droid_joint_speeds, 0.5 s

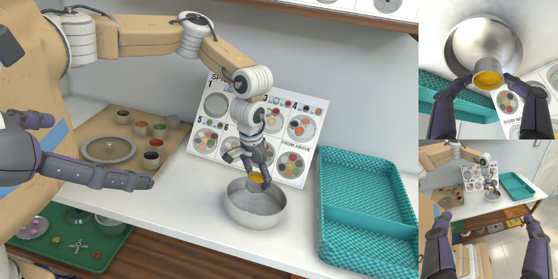R joints 89 38 -37 142 -69 8 -137, 279 -28 457, 18 86 -47, 96 -25 -8, 126, tips 0 -74 146, 0 74 147. L joints 91 61 -108 91 -69 -19 77, 425 509 106, 22 25 -94, -74 68 1, 48, tips 0 33 146, 0 -32 146. Torso joints 591. Base. Camera 473 -286 659, -21 84 -50, 94 31 12

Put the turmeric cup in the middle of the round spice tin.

[0.00, 0.00, 0.00, 0.00, 0.00, 0.00, 0.00, 0.00, 0.000, 0.000, 0.000, 0.000, 0.000, 0.000, -0.01, -0.04, 0.00, -0.07, 0.02, 0.01, -0.02, 0.74, 0.000, 0.000, 0.000, 0.000, 0.000, 0.000, 0.000, 0.000, 0.000, 0.000]
